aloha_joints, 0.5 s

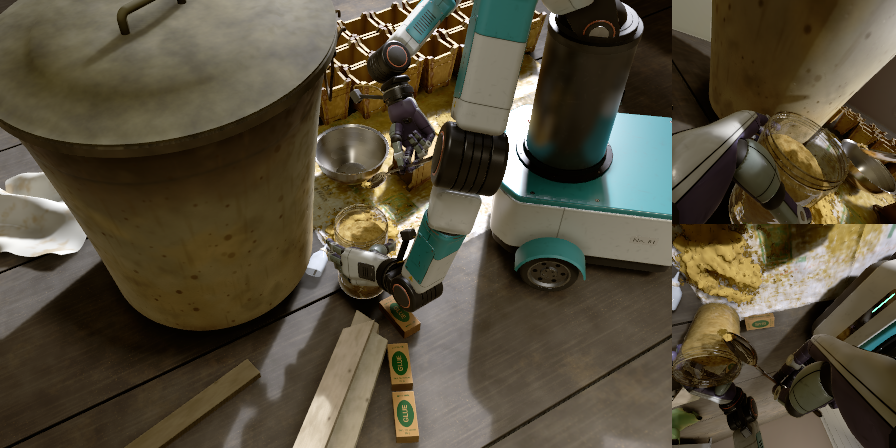R joints 42 22 -71 94 70 -56 152, 317 143 256, -8 98 -19, -56 -20 -80, 0, tips 16 41 121, 24 53 121, 6 55 122, -8 29 64, -17 31 56. L joints 33 43 -81 48 41 55 81, 387 254 134, 15 -89 -44, -98 -19 6, 93, tips 11 11 120, 22 -113 114, 3 -106 122, -13 -105 119, -28 -97 101. Torso joints 6. Camera 182 1193 1204, 18 -67 -72, -98 -22 -4
[0.585, 0.747, -1.409, 0.841, 0.723, 0.954, 1.415, 1.00, 0.011, 0.011, 0.120, 0.022, -0.113, 0.114, 0.003, -0.106, 0.122, -0.013, -0.105, 0.119, -0.028, -0.097, 0.101, 0.733, 0.386, -1.235, 1.645, 1.225, -0.970, 2.649, 0.00, 0.016, 0.041, 0.121, 0.024, 0.053, 0.121, 0.006, 0.055, 0.122, -0.008, 0.029, 0.064, -0.017, 0.031, 0.056, 0.006]

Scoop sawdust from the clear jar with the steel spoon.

[0.584, 0.750, -1.409, 0.847, 0.724, 0.951, 1.414, 0.98, 0.012, 0.007, 0.120, 0.022, -0.114, 0.114, 0.004, -0.098, 0.124, -0.012, -0.104, 0.119, -0.028, -0.097, 0.101, 0.520, 0.361, -1.089, 1.633, 0.704, -0.877, 2.877, 0.00, 0.017, 0.053, 0.116, 0.022, 0.046, 0.118, 0.006, 0.051, 0.120, -0.008, 0.029, 0.063, -0.017, 0.031, 0.057, 0.006]
